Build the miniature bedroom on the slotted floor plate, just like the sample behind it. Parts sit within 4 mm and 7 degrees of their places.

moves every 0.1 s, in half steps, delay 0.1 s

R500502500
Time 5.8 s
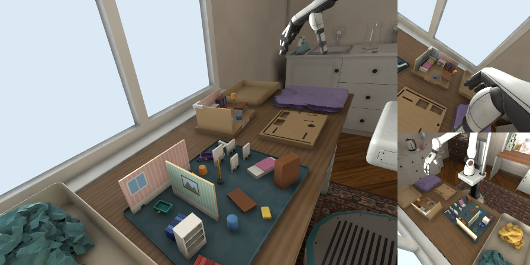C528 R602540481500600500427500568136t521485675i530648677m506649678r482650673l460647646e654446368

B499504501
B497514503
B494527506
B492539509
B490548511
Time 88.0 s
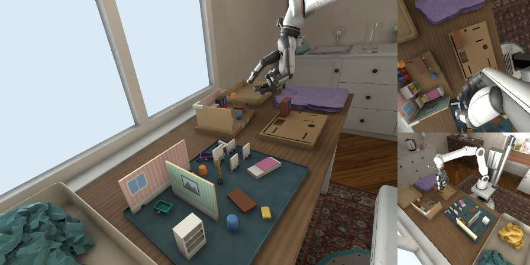C528 R547560455415552501552585495019t522547677i534586678m509587678r486557593l470555584e616490353

R467498463530448495500
R469500461530450495500
R471500461530450495500
R475500461530450493500
R477500461530450493500
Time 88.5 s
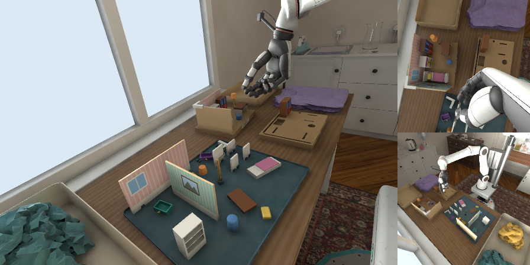C528 R539560444423559475545577545019t522547677i533586678m509587678r486557593l470555584e616488346

R477502461530450493500
R479504461530450493500
R483504463528450493500
R485504464528454493500
R487504466528454493500
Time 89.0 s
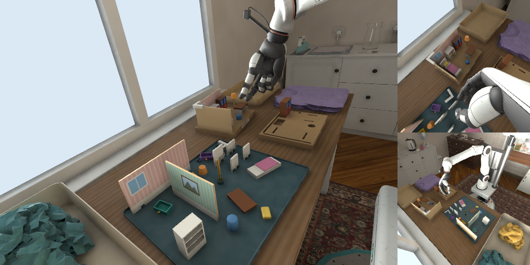C528 R534561433444574461519556581019t522547677i534586678m509587678r486557593l470555584e617486339

R487504466528454493500
R489504470526456491500
R491504472526458491500
R493504472526458493500
R493504474526458491500
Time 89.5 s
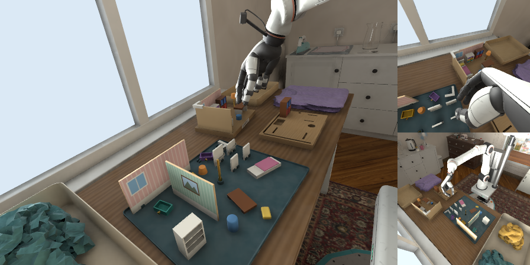C528 R532563424468588464483533593019t522547677i534586678m509587678r486557593l470555584e620485332

R493504476524460491500
R495504478524462493500
R497504480522464493500
R497504482522466493500
R495504484522468493500
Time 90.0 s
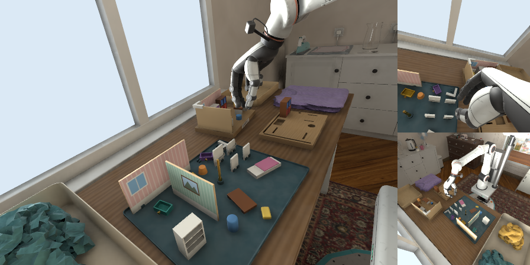C528 R531564418488597478450513586019t522547677i534586678m509587678r486557593l470555584e623485327

R496502486520470493500
R496502486520472493500
R496502488520474493500
R498500490514480494500
hold
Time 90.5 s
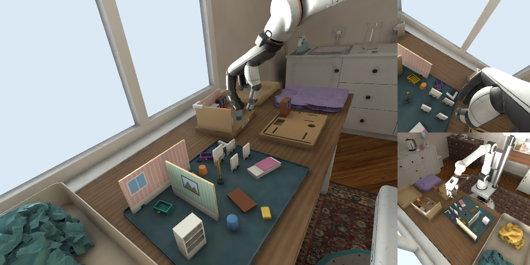C528 R530564416500600497428502569019t522547677i534586678m509587678r486557593l470555584e626485323

hold
hold
hold
hold
R502504502
hold
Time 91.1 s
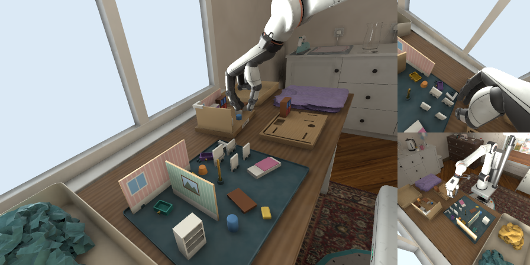C528 R530564415501600499425501567019t522547677i534586678m509587678r486557593l470555584e627485323

hold
hold
R502522498
R500544498
R500568498
R500582498
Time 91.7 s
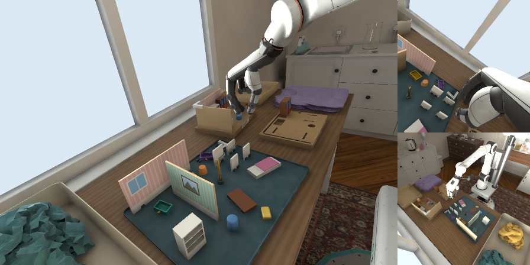C528 R530569415501600499425501567019t522547677i534586678m509587678r486557593l470555584e626485324

R502588496502500502500
R502584496
R500568498
R500548498
R502526498
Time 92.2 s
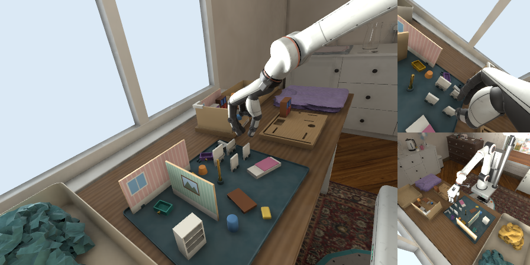C528 R530590415500600499425501566019t522547677i534586678m509587678r486557593l470555584e622485328

hold
hold
hold
R500516500
R500532498502502500500
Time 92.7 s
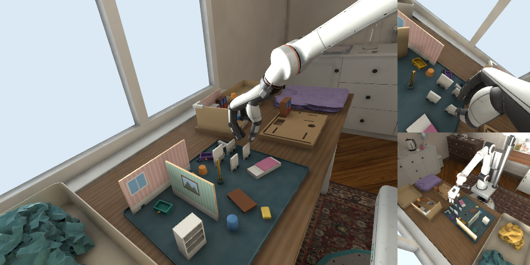C528 R530593415500600500425500567019t522547677i534586678m509587678r486557593l470555584e621485329

R500540498
R500538498500502502500
R502534500500500502500
R502526500
R502512500
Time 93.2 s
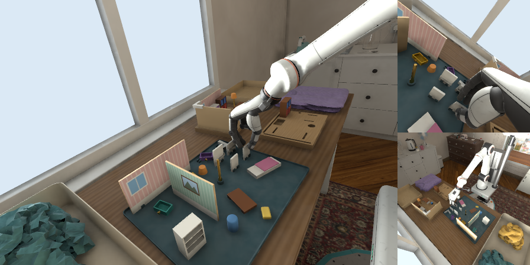C528 R529603415500600500426500567019t522547677i534586678m509587678r486557593l470555584e618486332

hold
hold
Rt500505500i500496500m500495500
hold
Rt500505500i500495500m500495500
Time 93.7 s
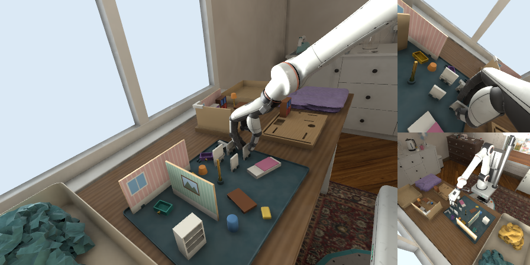C528 R529604415499600500426499567014t522549677i534584678m509584678r486557593l470555584e617486333

Rt499505500i500495500m500495500
Rt499505500i500495500m500495500
Rt500505500i500495500m500495500
Rt500502499i500499500m500499500
Rt501507497i499498498m500498498r500501498l500500499
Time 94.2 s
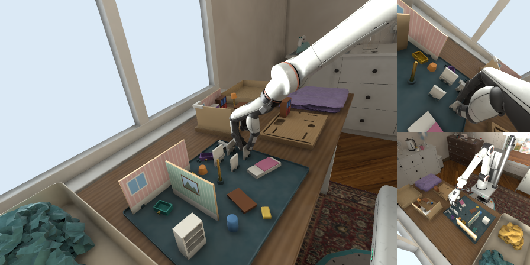C528 R529604415499600501426499567003t521554678i534578679m509578679r486557593l470555584e617486333

Rt501512496i499496498m499496497r500500496l500500496
Rt501513496i499495498m499494497r500500496l501501496
Rr500500496l501501496
Ri499494498r500500496l501501496
Rr500501496
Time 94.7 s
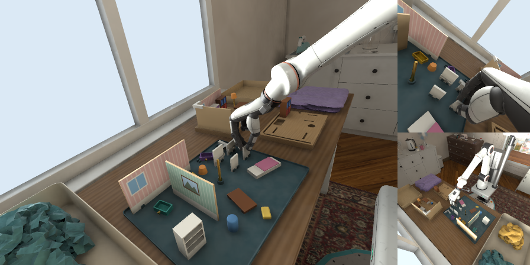C528 R529604415499600500426499567002t521556676i534579678m508578678r486557588l470556579e617486333

Rr500501496l500501497
Rr499501496l500501497
R500490500
R500470500r499501497l500501497
R502444500
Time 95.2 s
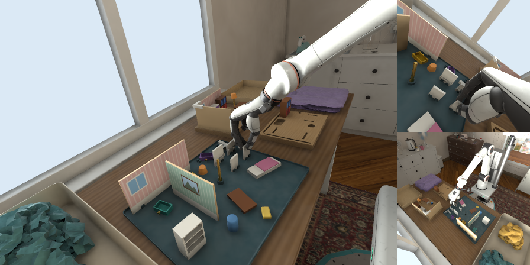C528 R529602415499600500426499567002t521556676i534578678m508578678r486558582l470558574e618486333

R504422500500502500500r500502498l500501498
R514408508500508500500
R529406521500518498500
R547412534500526496500r499502499
R561420542500530496500
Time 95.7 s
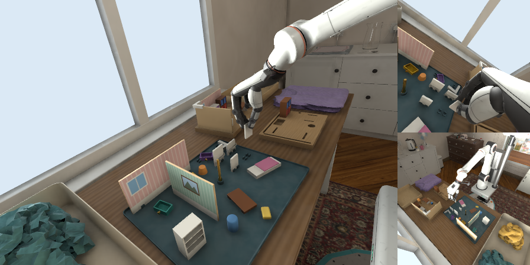C528 R534580418499600501432499574002t521556676i534578678m508578678r486560580l469559572e625485324

R569430546500534496500
R568440548502536496500
R572448552502538494500
R572460552500536494500
R574476554500536494500
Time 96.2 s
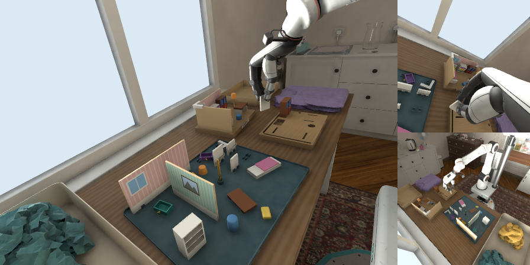C528 R552562431502600501460499592002t521556676i534578678m508578678r485561579l469559572e629485319

R576490554502538494500
R578498555502538492500
R576500554500538492500
R576502554500538494500
R574504554502538494500
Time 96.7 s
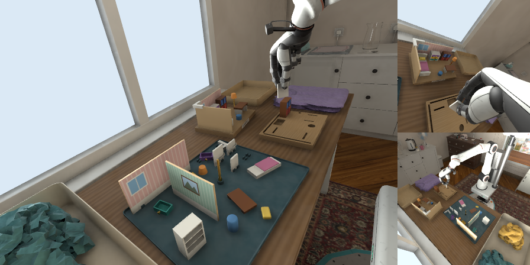C528 R573559445505600500494501600002t521556676i534578678m508578678r485561579l469559572e626485322

R576506554500536494500
R578506555500536494500
R580508557500538494500
R582510559500538492500
R586514563500538492500
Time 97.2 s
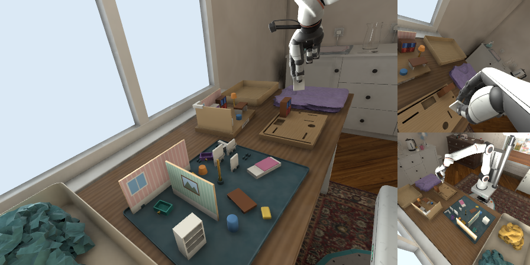C528 R593559460508600497529501596002t521556676i534578678m508578678r485561579l469559572e622485332

R586518563500536494500
R584534559498534496500
R574552552498530496500
R555574538500524494500
R529598519500516496500
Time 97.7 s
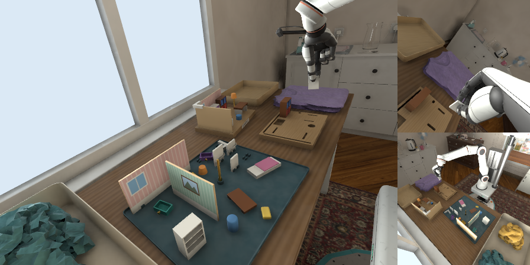C528 R615568476509599492557501582002t521556676i534578678m508578678r485561579l469559572e618489350

R512606506502508498500
R504606500
R500590498502500498500
R498572496
R498544498
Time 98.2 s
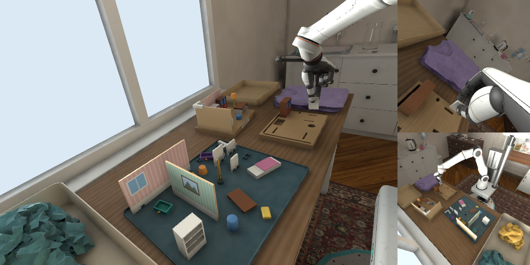C528 R617593478510599492561500579002t521556676i534578678m508578678r485561579l469559572e617492360

R500518498
hold
hold
hold
R500502498
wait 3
R498504494500498498500
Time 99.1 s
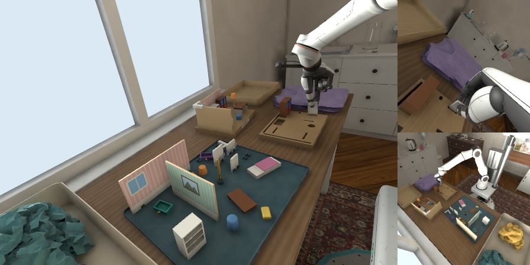C528 R617597478510599492561500579002t521556676i534578678m508578678r485561579l469559572e616493361

R496508494500496496500
R498508496502498496500
R502506498
R502504500
R502504500
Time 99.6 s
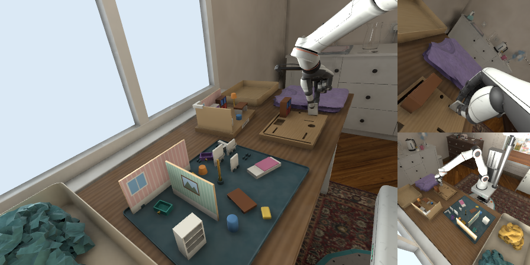C528 R617598478513599493560498580002t521556676i534578678m508578678r485561579l469559572e616493361

R502506500
R502506500
R498506500
R496504500
R496504500
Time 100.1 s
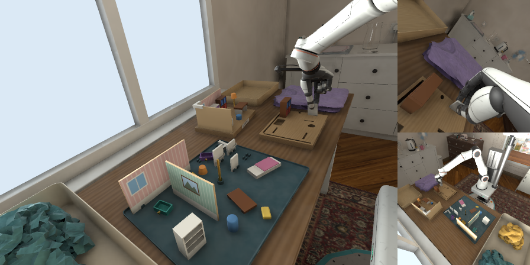C528 R617599478513599493560498580002t521556676i534578678m508578678r485561579l469559572e616493362

Rt501511496i498493497
R502502496504500506500
R508504494510500512500
R510504490512500514500
R508504490510500512500
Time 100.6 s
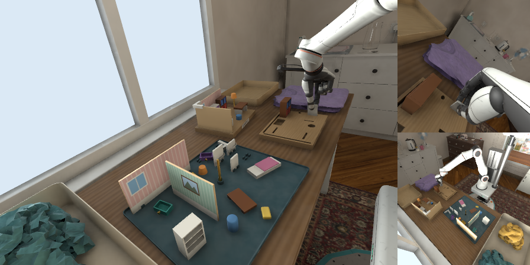C528 R617600478507600497560498580001t521555676i533578677m508578677r485561579l469559572e617493360

R506502494506500508500i499495499
hold
R500502498
hold
hold
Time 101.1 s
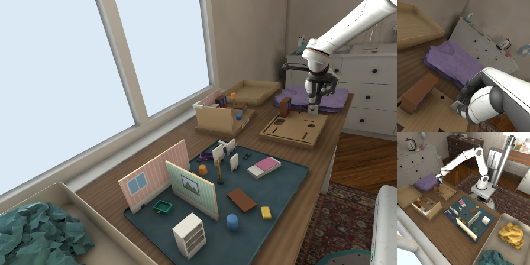C528 R618600477502600500560498580002t521555676i533578678m508578678r485561579l469559572e619491357

R500508498
R500514498
R500516498
R500514498
hold
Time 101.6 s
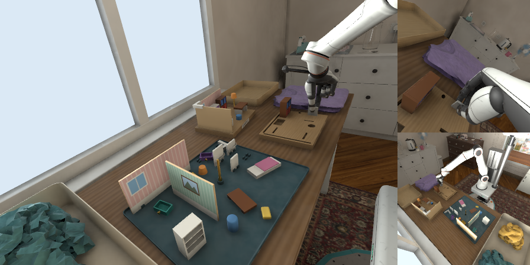C528 R618603477502600500560498580002t521555676i533578678m508578678r485561579l469559572e618491358

hold
hold
Rt501506499i499497499m500497499
Rt501500500i500499500m500499500
Rt500499500i500501500m500501500
Rt500499500i500502500m500502500
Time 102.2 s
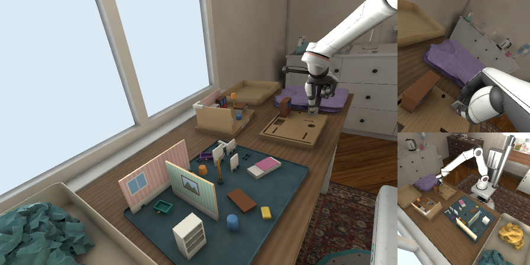C528 R618603477502600500560498580003t521554677i533578678m509578678r485561579l469559572e618492358

Rt500499500i500503500m500503500
Rt500498500i500503500m500503500
Rt500492500i500508500m500508500r500498505l501498505
Rt500486500i500513500m500513500
Rt500487500i500513500m500513500r500497509l501498508
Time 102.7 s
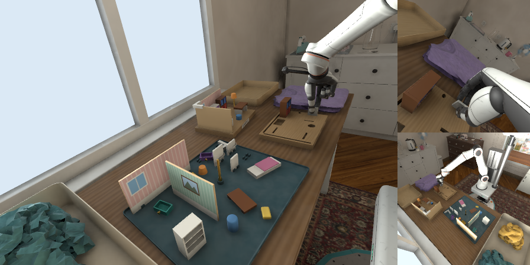C528 R618603477502600500560498580017t521548677i533586678m509586678r485560583l469558575e618492358

Rr500500505
Rr500501505l500500504
Rr500500503l500500502
Rr500500503l501500502
Rr500499502l501500502
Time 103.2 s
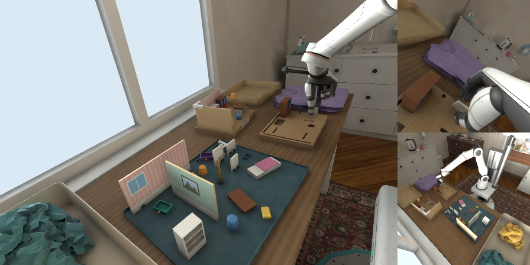C528 R618603477502600500560498580038t521537677i533596678m509596678r486559591l469556582e618492358

Rr500499502l501500502
Rl501499501
R500490498r500499501
R500468498
R490448490
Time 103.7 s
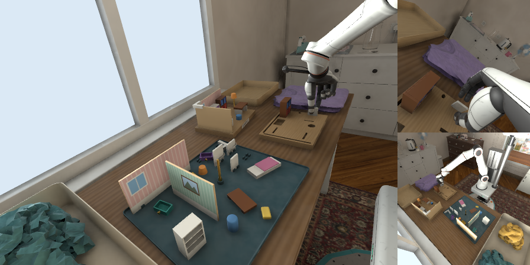C528 R618601477502600500560498580038t521537677i533596678m509596678r486557594l470555584e618491358

R475440475500498500500
R455454457500496500500
R436478438500494500500
R424500428500492500500
R420506423498492500500
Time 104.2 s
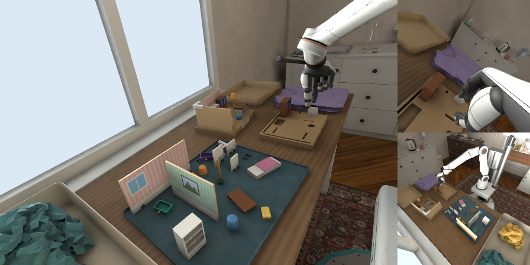C528 R607590466502600502557497582038t521537677i533596678m509596678r486557594l470555584e619488346

R420508423498490500500
R418510425498490502500
R418510425496490502500
R420508427496490502500
R420508427498490502500
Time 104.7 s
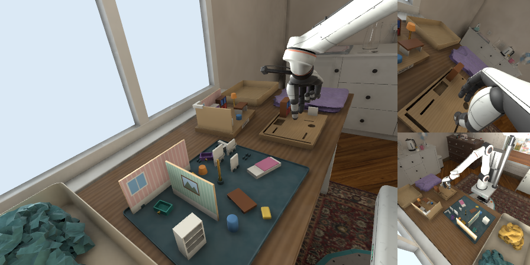C528 R584591446503600502550497587038t521537677i533596678m509596678r486557594l470555584e619486334

R420508425498490502500
R420510423496490502500
R420508425496488502500
R420508423496488502500
R425508422496490502500
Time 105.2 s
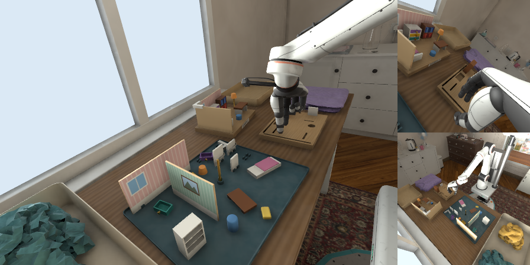C528 R563593425502600502541497591038t521537677i533596678m509596678r486557594l470555584e621485329

R427508420496490502500
R429508420496490502500
R429508418496490502500
R431508416496490502500
R435508414496490502500
